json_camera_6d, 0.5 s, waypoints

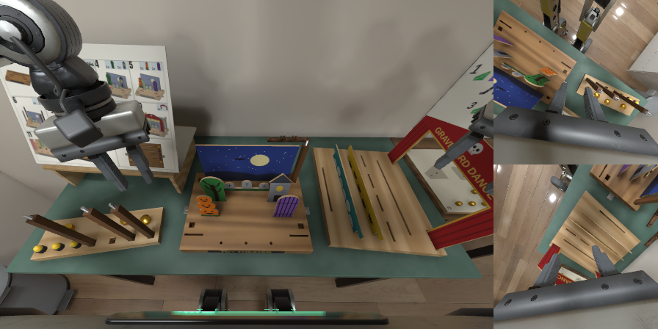R 367 14 300, -1 62 78, -70 -56 44, 60. L -193 25 314, 8 76 64, -94 28 -21, 32. Base. Head 0 52. Camera 527, 0 -61 -79
{"right": {"position": [0.367, 0.014, 0.300], "rotation": [-0.709, 0.549, -0.442, -0.705, -0.558, 0.438], "gripper": 0.060}, "left": {"position": [-0.193, 0.025, 0.314], "rotation": [0.342, 0.583, -0.737, -0.936, 0.282, -0.211], "gripper": 0.032}, "base": [0.000, 0.000, 0.000], "head": [0.001, 0.909]}

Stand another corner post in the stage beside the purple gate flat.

{"right": {"position": [0.366, 0.014, 0.300], "rotation": [-0.709, 0.550, -0.441, -0.705, -0.558, 0.438], "gripper": 0.060}, "left": {"position": [-0.257, 0.061, 0.319], "rotation": [0.136, 0.610, -0.781, -0.990, 0.107, -0.089], "gripper": 0.032}, "base": [0.000, 0.000, 0.000], "head": [0.001, 0.908]}
